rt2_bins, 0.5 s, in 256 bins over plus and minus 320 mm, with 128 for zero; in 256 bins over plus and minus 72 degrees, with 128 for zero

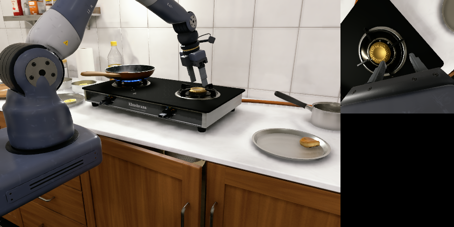R 648 -97 1026, 27 -12 -96, -43 -90 0, 68. Base. Camera -238 -602 1242, 76 56 -33, 58 -81 -1

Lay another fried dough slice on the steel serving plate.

0 130 182 136 130 133 146 97 128 128 128
